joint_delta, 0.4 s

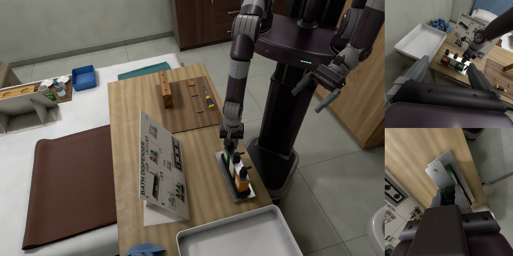R joints -14 60 28 67 1 24 166, 489 -77 154, 0 1 -100, -46 89 1, 31. L joints 13 -14 55 135 140 54 3, 371 139 424, 75 -37 -55, -44 -90 0, 94. Torso joints 960. Base. Camera 1105 194 1062, -52 -39 -76, -54 84 -7

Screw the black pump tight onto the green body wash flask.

R499500500500499501508540 B500500500
